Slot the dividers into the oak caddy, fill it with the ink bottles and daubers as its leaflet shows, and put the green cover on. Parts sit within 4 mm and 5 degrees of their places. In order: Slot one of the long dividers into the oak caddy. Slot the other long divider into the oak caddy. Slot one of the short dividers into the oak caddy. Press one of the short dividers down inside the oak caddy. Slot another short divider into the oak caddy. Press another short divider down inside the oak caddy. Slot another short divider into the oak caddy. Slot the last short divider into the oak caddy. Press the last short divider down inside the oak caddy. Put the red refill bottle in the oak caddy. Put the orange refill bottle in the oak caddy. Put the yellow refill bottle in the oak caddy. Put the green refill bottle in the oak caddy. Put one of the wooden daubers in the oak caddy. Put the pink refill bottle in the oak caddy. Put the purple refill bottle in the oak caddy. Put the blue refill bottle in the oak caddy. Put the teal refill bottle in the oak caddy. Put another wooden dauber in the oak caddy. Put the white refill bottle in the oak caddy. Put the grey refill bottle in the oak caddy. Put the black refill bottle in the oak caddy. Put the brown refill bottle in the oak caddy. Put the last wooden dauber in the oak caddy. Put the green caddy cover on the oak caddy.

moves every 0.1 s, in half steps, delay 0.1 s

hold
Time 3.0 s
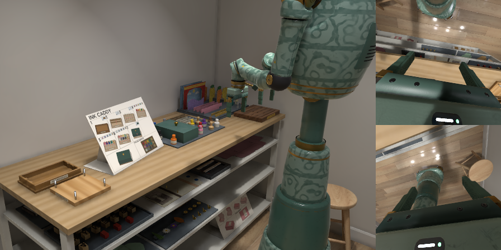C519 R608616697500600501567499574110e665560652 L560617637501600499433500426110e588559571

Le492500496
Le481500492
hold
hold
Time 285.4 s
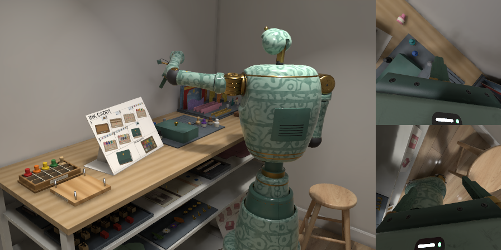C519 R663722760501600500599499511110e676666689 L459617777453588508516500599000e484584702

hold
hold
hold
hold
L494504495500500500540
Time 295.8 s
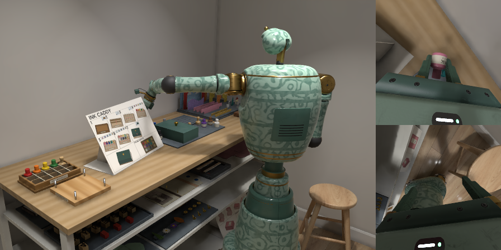C519 R663722760501600500599499511110e676666689 L431654737454589496494501600032e480589672

L590492507501476466500
L588492506502476467500
L588492506502478467500
L588492506504478466500
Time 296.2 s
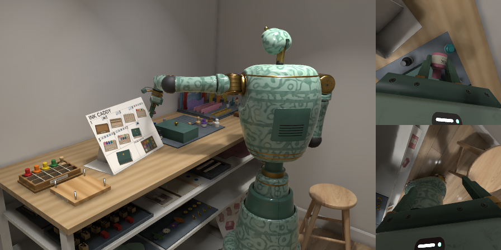C519 R663722760501600500599499511110e676666689 L450652738477597492478503597032e479588673

L584492505506478466500
L578494502506478466500
L575496497508478467500
L569496492509478468500
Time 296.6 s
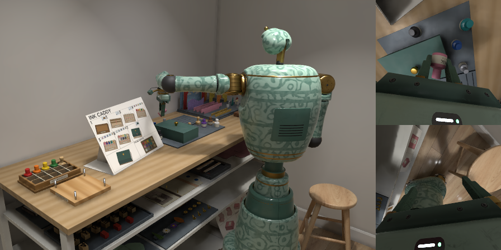C519 R663722760501600500599499511110e676666689 L467650739501600495463505593032e480587670

L565498490509478468500
Re499500499 L560498489511478467500e504498466
L557500487512478468500
L553500485515478471500
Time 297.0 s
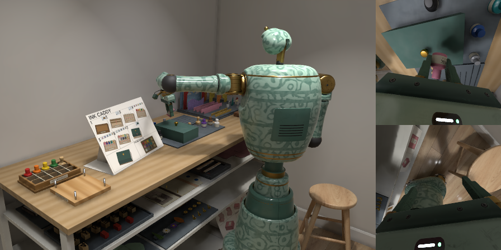C519 R663722760501600500599499511110e676666689 L480650736523597506450507586032e480586663

L551500481515480471500
L550500483518480471500
L549500484520480472500
L547498483520478472500
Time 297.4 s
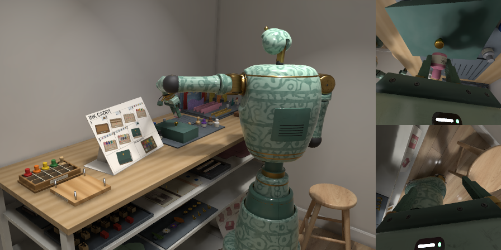C519 R663722760501600500599499511110e676666689 L490650733540589522440508579032e483584652

L547498483520478472500
L546498484520480475500e522506445
L544500483523480477500
L544504483524480476500
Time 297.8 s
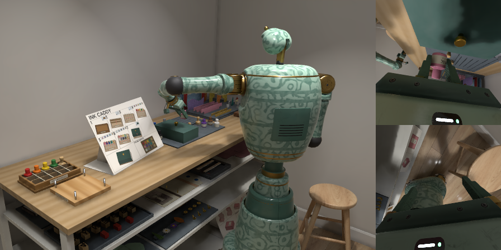C519 R663722760501600500599499511110e676666689 L499650730550578539431508572032e486584643

L536516486520482480500
L525532490515488486500
L515538495509494492500
L505530497
